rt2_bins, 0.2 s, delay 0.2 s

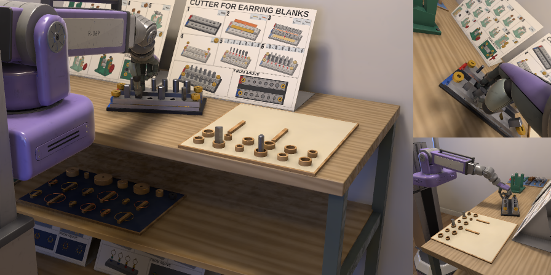R 645 119 63, 3 5 -100, 89 46 5, 20, tips 15 30 122, 23 65 123, 7 65 123, -9 30 76, -18 32 67. Base. Camera -864 -854 626, 83 42 -37, 45 -89 1

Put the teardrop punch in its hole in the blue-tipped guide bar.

0 128 128 136 128 128 128 188 128 128 128 128 128 128 128 128 128 128 128 128 128 128 128 128 128 128
